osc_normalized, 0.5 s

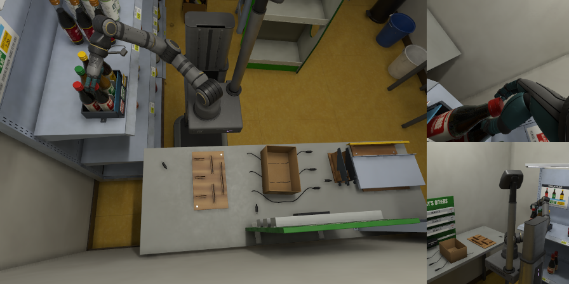R 119 -454 318, 25 -34 -91, 93 -18 32, 48, tips 13 8 104, 18 69 105, 4 69 105. Base. Camera 650 -109 1098, -34 11 -93, 7 99 9

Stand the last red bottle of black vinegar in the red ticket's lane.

[0.078, 0.035, 0.407, 0.002, -0.002, 0.014, -1.00, -0.003, -0.119, -0.008, 0.001, 0.124, -0.005, -0.001, 0.131, 0.001, 0.000, 0.000, 0.000]
